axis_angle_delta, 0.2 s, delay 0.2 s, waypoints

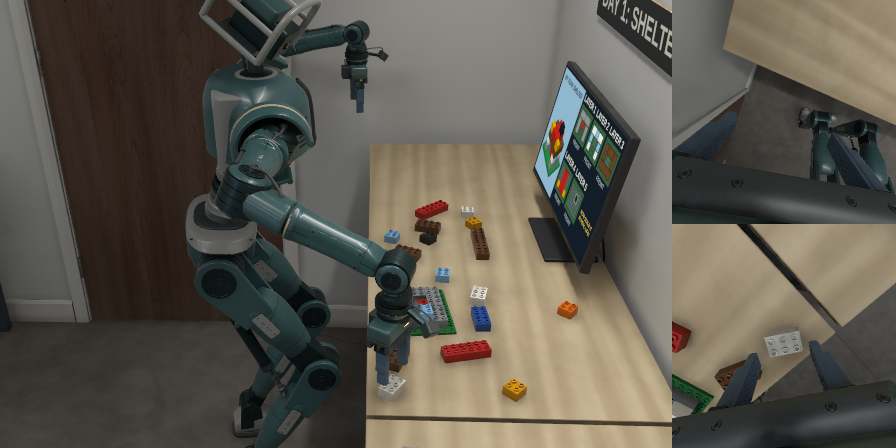R 235 -668 58, 0 0 -100, -67 -74 0, 60. L 332 398 202, 1 0 -100, 0 -100 0, 110. Base. Camera 3 -1720 934, 11 87 -47, 99 -13 -1

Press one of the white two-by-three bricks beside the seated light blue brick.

right position: -0.1 -0.1 -0.3; rotation: -0.23 0.03 -0.97 0.5
left position: 0.0 0.0 0.0; rotation: -0.28 0.96 0.07 0.4
base: 0.0 0.0 0.0
